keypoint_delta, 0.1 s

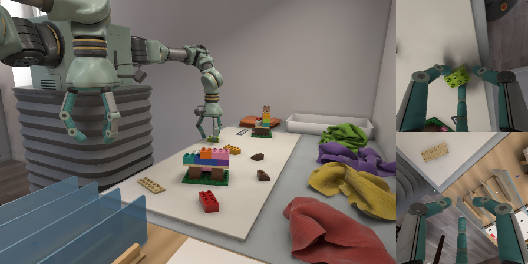R -200 127 496, 0 100 0, -14 0 -99, 47, tips 0 -31 147, 27 16 147, -27 16 147. L 57 283 1072, 0 100 0, -97 0 23, 47, tips 0 31 146, 27 -16 147, -27 -16 147. Base. Camera 317, 0 24 97, 100 0 0

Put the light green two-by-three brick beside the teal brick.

R500500500499500496500500505t500500500i500500500m500500500 L500503500505499498496499500t500499499i500500500m500500500 B500500500
